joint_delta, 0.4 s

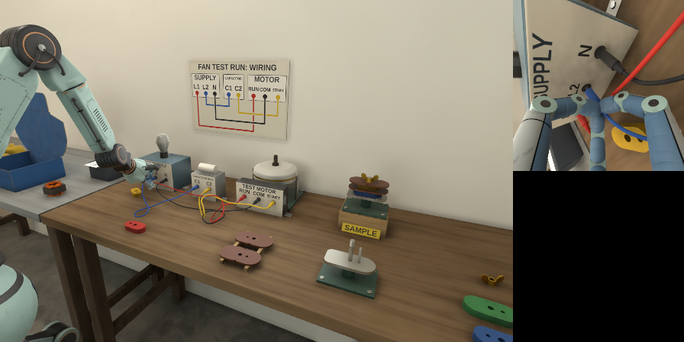R joints 7 19 130 148 34 33, 525 6 52, 76 20 -62, -65 15 -74, 2, tips 0 -6 130, 9 5 133, -9 4 133. Torso joints 149. Base. Camera -282 -855 489, 85 41 -34, 44 -90 1

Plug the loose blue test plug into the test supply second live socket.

R498508481494491509498t500506496i486492489m515493489 B500500500
